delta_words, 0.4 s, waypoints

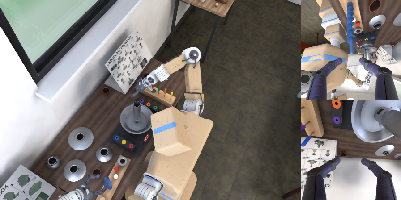R -35 1405 876, -50 86 12, -36 -8 -93, 54, tips 0 -36 146, 0 35 146. L -186 1355 294, 55 61 57, -72 1 69, 44, tips 0 30 146, 0 -30 147. Base. Camera 1647, 4 87 50, 100 -5 0

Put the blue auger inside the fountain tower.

R left 6 down 44 away 48 tipaway 7 ccw 16 tipleft 8 open 1t500499500i500500500 L right 1 away 1 tipaway 0t500500500i500500500 B500500500
